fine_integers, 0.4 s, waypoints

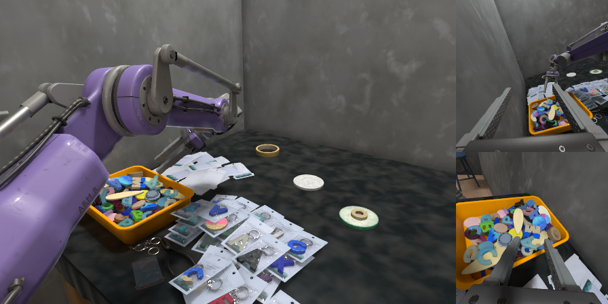R 597 -261 103, -6 81 -59, 97 19 17, 47. L 428 13 323, 66 -75 -8, -75 -63 -21, 80. Camera -191 -403 451, 92 -6 -38, -8 -100 -4
59708,-26091,10308,-14215,-18905,-9138,4678,42832,1251,32318,17602,-10364,17839,8000

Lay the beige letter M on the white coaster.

59372,-20143,5943,-14234,-18994,-9147,4678,42833,1237,32317,17602,-10365,17838,8000
